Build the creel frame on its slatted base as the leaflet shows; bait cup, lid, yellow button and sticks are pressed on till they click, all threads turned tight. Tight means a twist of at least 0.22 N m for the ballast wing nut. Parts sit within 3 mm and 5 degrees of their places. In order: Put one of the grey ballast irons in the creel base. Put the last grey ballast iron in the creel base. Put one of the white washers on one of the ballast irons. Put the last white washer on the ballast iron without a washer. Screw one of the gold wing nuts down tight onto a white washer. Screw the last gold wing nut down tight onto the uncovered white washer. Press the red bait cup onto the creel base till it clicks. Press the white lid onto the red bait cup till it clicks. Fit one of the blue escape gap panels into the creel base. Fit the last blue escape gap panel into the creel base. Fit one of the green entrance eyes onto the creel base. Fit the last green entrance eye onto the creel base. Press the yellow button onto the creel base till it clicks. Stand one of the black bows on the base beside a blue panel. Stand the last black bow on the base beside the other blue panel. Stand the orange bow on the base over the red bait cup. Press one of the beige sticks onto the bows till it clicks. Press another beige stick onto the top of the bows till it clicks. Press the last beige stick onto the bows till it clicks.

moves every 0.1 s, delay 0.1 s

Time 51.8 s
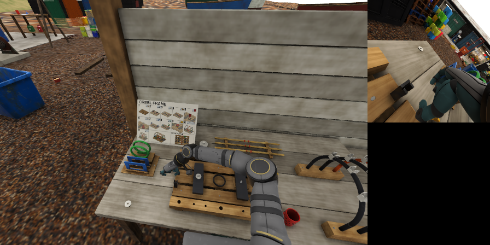C540 R478690358501600500400501496027t513512591i513567592m505537562e559613319

R428504468
R431504462
R435504456
R438504452e451493496
R440505449
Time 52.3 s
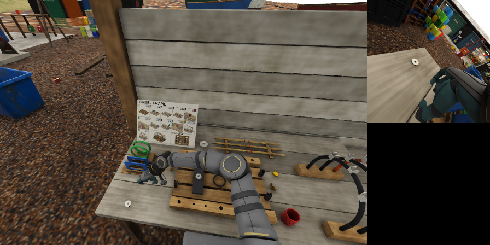C540 R451692345501600500400501496027t513512591i513567592m505537562e539611320

R444508450
R457517461
R472525474
R486524487
R495517495
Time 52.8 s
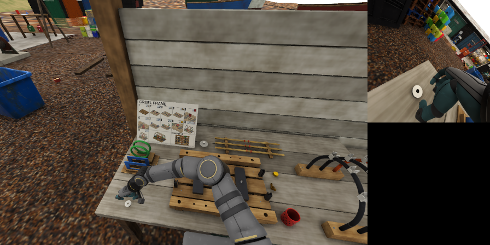C540 R432697329501600500400501496027t513512591i513567592m505537562e524612317

R499508499
hold
R501501500
hold
hold
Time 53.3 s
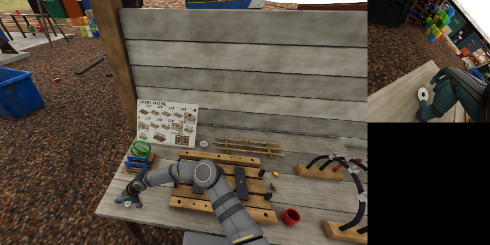C540 R431701329500600500400500496027t513512591i513567592m505537562e523613316

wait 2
R501501501
R501503502
R501506503
R501507502
R501507501
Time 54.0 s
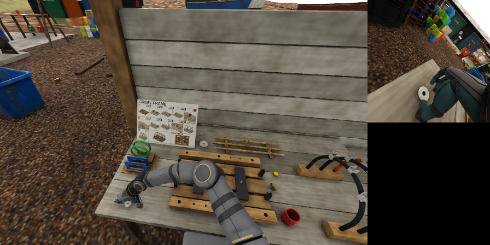C540 R431702329500600500400500496027t513512591i513567592m505537562e523615316

R501507500
R501507500
R501507500
R501507500
hold
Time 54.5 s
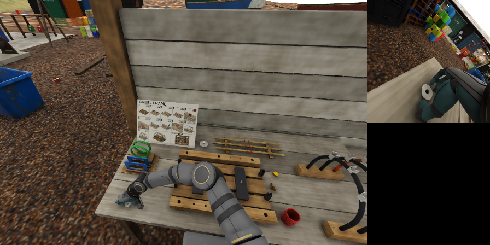C540 R432706329500600500400500496027t513512591i513567592m505537562e522617316

hold
R501499500t500500499
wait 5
Ri500498500
Rt501504500i501495500
hold
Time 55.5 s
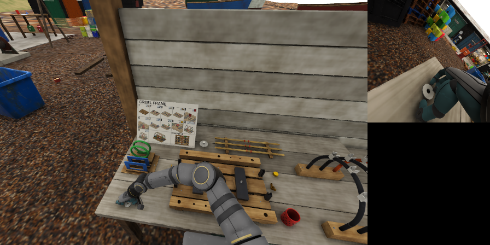C540 R432706329500600500400500496026t513512590i513565592m505537562e522617316

Ri501495500
Rt500503500i500495500
Ri500495500
Ri500495500
Rt501502500i501495500
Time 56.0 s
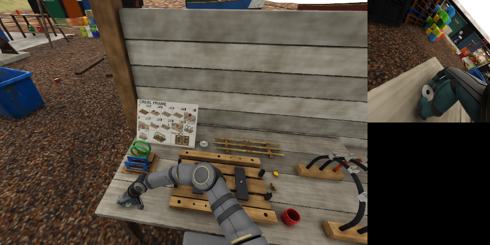C540 R432706329500600500400500496018t513517590i514558592m505537562e522617316

R500500500t500501500i500499499
Rt500503499i500497498m500500498
R500501500m500500497
Rt500504499i501495499
Rm500500497
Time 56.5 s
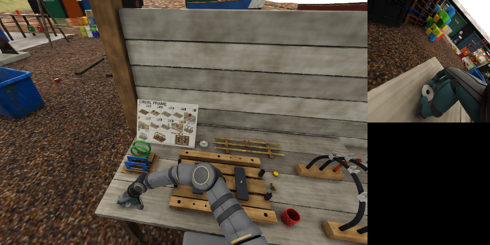C540 R431706329500600500400500496017t514518590i514558591m505537560e522618316

Rm500500497
Ri501494498
hold
Rm500500497
hold
hold
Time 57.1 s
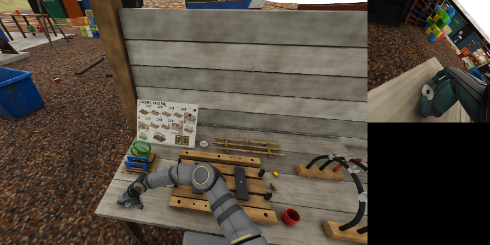C540 R431706329500600500400500496016t514519590i514558592m505537555e522618316

R501496500
R501491500t500504499i501493498m500501498
R502481500
R504472501
R518464503500502501500
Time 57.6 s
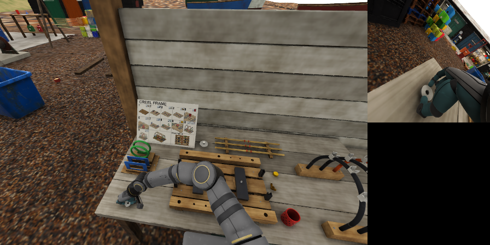C540 R432702329500600500400500496017t514519591i514558592m505538553e523614316

R534463506499504500500
R553470508499505500500
R565480510499506500500
R572488511500507500500
R575492511500507500500
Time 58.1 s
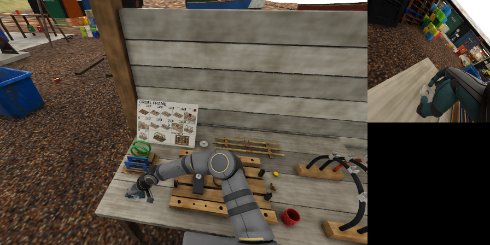C540 R450691332499600500400499502017t514519591i514558592m505538553e539600318

R576493511500507500500
R576494512499507500500
R576493512499507499500
R575493512499507499500
R576493512500507499500e566499476
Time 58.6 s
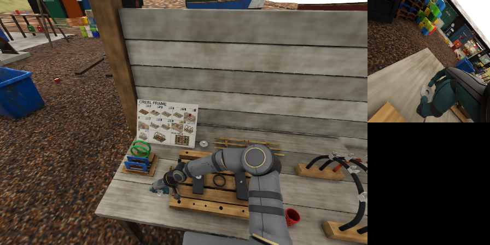C540 R479688337500600500401500512017t514519591i514558592m505538553e562593314

R575494511500507500500
R576494511500507500500
R575494512500507500500
R575493512500508500500
R575493512500508500500
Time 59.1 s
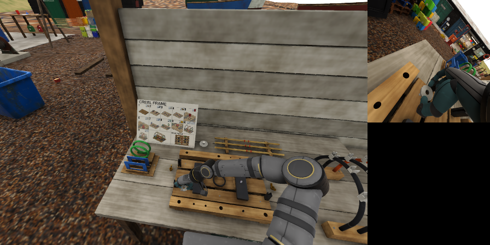C540 R508686342499600500402499522017t514519591i514558592m505538553e587595301

R576494512499508500500
R575494512499507500500
R576494512499507500500
R575493512500507500500e527515459
R575493512500507500500e522513462
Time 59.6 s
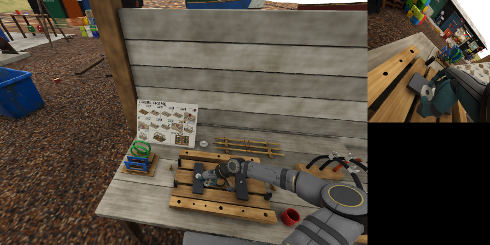C540 R537684346499600499405499531017t514519591i514558592m505538553e602600284

R575494512500507499500e518514466
R575494512500507499500
R575494512500508499500
R574496512500508500500
R569500511500507500500
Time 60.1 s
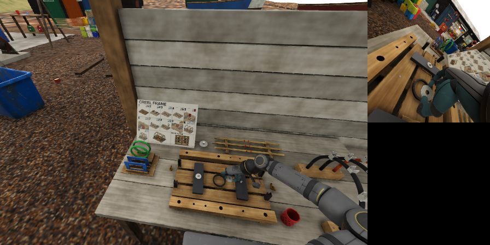C540 R566681351499600500409499541017t514519591i514558592m505538553e607606273

R552510508500505500500
R532520505
R514523502
R505521501
R501514501
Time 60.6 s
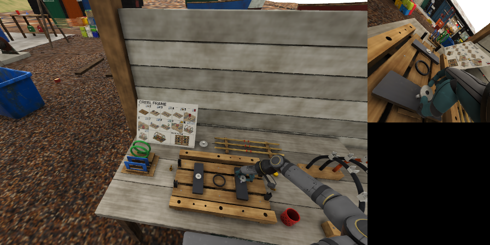C540 R579687353499600500411499545017t514519591i514558592m505538553e608611272

R500509501
hold
R500503500
hold
hold
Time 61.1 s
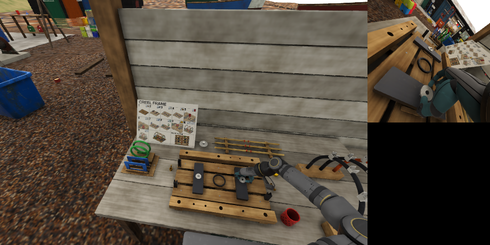C540 R580690353499600500410499545017t514519591i514558592m505538553e608612273

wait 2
R499500500
R498500500
R498501499
R498503500t499504498
R499505500
R499507500
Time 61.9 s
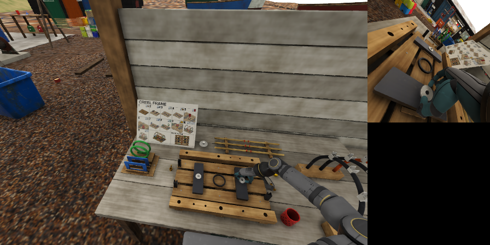C540 R579691353499600500411500545017t514519591i514558592m505538553e608613273

R500508500
R500508500
R500508500
R500507500
R500508500
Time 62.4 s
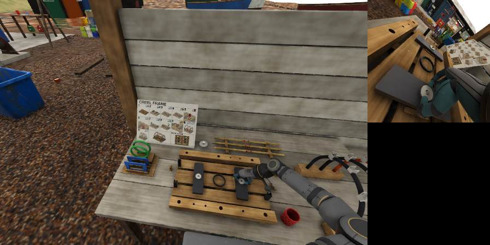C540 R579694353499600500411499545017t513519591i514558592m505538553e608614273

R500506500
hold
R500500500
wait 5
Rt500503498i501495498
Rt500501500i500499500
Rt500499500i500501500
Rt500498500i500502500
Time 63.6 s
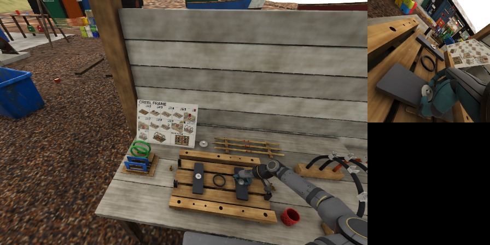C540 R579695353499600500411499545017t513519591i514558592m505538553e608615274

Rt500497500i500503500
R500498500t500497500i500503500
R500490500t498493500i499508499m500499504
R500482500t500495499i499506499m500500505
R500482501m500500506
Rm500500505
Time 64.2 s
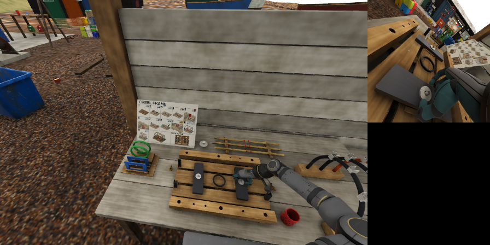C540 R579692353500600500411500545027t513512591i514566592m505537556e608612273

Rm500500504
Rm500499504
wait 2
Rt500500501i500501501
Rt501497507i499506508
Rt501490512i498514513
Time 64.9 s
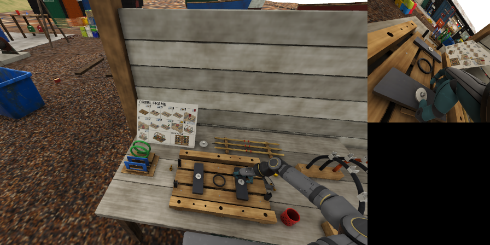C540 R579690353499600500411499545028t513512591i513567592m505536562e608612273

Rt500482512i500517511
Rt501481507i501513505
Rt499488502i501508500
Rt498494499
Rt498498499
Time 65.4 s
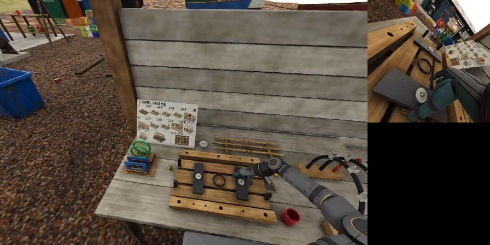C540 R579690353499600500411499545057t515492604i513587604m505536562e608612273

Ri500501500
Rt500499500
R500499500t500503501i500497501
R503493500t500512502i500487502
R506484499t500516501i500484501
